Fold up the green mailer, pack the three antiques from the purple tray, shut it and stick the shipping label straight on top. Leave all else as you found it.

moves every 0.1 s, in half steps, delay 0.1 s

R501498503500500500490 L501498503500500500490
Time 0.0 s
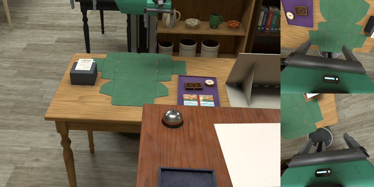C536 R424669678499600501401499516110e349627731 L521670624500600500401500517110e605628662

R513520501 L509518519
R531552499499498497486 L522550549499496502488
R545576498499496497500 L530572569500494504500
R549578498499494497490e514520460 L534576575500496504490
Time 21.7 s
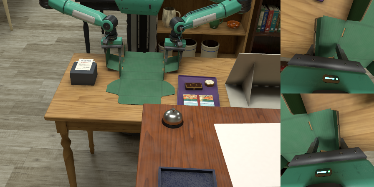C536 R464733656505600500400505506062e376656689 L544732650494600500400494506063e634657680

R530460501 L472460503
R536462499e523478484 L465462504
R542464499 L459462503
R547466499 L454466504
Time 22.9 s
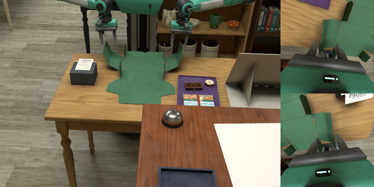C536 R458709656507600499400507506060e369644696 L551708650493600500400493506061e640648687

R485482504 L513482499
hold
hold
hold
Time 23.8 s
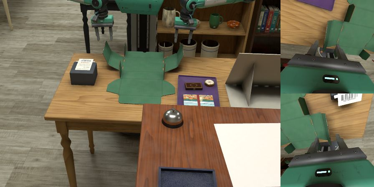C536 R453703656507600500400507506060e366642699 L555703649493600500400493506061e643647691

R599506494501500507500e588490428 L471508550499562497500
R599508494501500507510 L469508550497562497505
R594514496499500506500 L468508551496560498500
R589520497500500504508 L467506553498560499505
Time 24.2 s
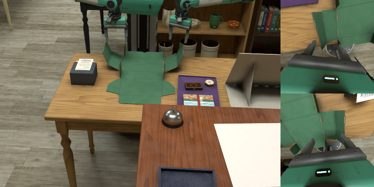C536 R468705655503600500400503506092e382639686 L551704657495600501408495539077e641646688

R587532498 L467506553499562497500
R585540497500500500507 L468506551499562497506
R580546497498500499500 L467508549497560497500e473494468
R574552496 L467510549496560498500e468492468
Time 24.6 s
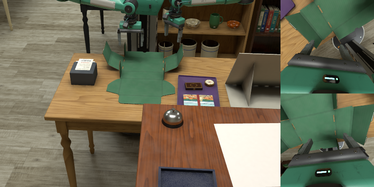C536 R490711654499600501400499506108e400642676 L543706669497600502438497579088e637647683

R558564498e563534478 L470518541498562499500
R536574499 L475526530498562499500
R520586500 L478540519499562497500
R504586500 L482546510497556497503
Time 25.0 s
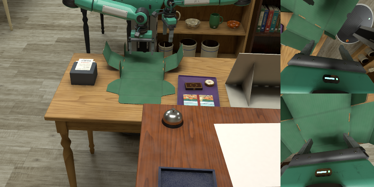C536 R502725653499600500400499506108e413650671 L538710677499600501479499598088e631647677

R499558502 L488532503498536499500
hold
R498498504
hold
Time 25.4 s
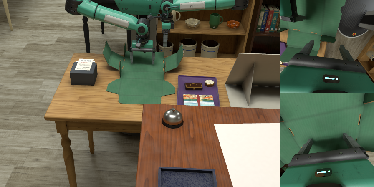C536 R503737653500600500400500506108e415657671 L535717678500600500506500600091e627650673

hold
hold
hold
R499508502 L498526504
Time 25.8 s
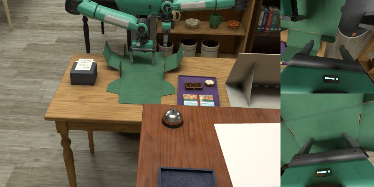C536 R503737653500600500400500506108e415657671 L535717678500600500505500600091e627650673

R499520502 L498554504
R499526502 L499568502
R499524502 L501562498e491528496
R497526501 L500540491
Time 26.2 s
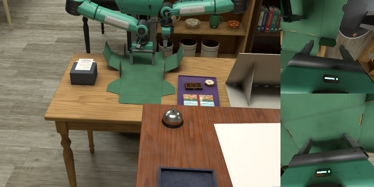C536 R503739653500600500400500506108e415658671 L535726678500600500505500600091e627655673

L498512479
L497488472
L497472472
L497466468498500499500
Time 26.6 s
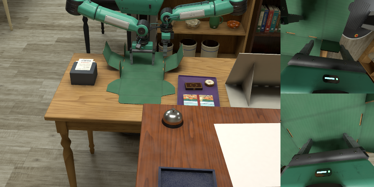C536 R503739653500600500400500506108e415658671 L535730675500600501505499600092e626657672

L495468463
L497472459
L496476456
L497480453
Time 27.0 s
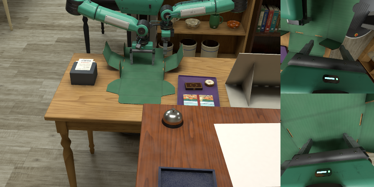C536 R503739653500600499400500506108e415658671 L535724670500600502506498600092e626653672

L497486453
L497492453
L497498453
L497504453e494494493
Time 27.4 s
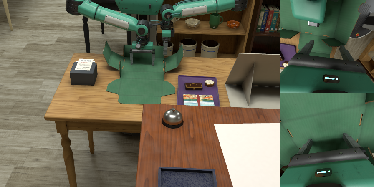C536 R503739653500600500400500506108e415658671 L534720661500600502506498600091e625652672

L496508454
L497514457
L498518462
L498514475
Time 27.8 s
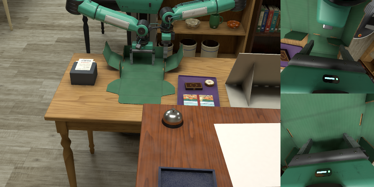C536 R503739653500600500400500506108e416657671 L534721652500600501506499600091e624651670

hold
hold
hold
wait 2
R492486507489500500481
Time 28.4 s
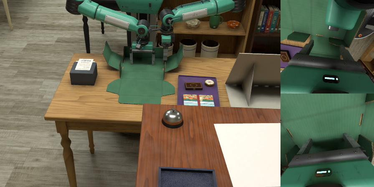C536 R503739653500600500400500506108e416657671 L534722650500600502506498600092e623652670

R486448511478500501460
R487416514473500501470
R495406522473500501483
R511424529473500501500
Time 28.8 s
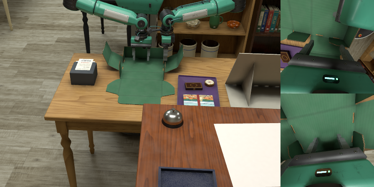C536 R501733654499599490400500506068e413649671 L534722649500600503506497600091e623652669

R529440537472500503500 L500508500
R549462546472500503500
R563474555473500501496
R569482560475498502500
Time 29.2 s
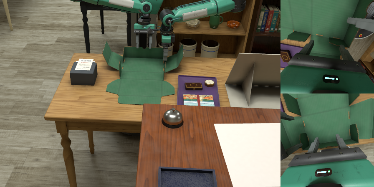C536 R507717662498595468400500506059e419639671 L534722649500600502506498600091e623652670

R567486555477498503500
R542508534484500502500
R515528511
R498536499
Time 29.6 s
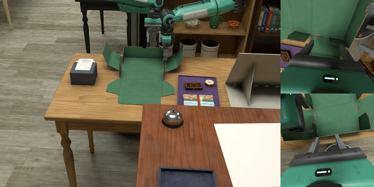C536 R519715672497588453400499505055e437636669 L534722649500600502505498600091e623652670

R496530498
R499528502
R499524502 L499504497
R499516502 L495480482
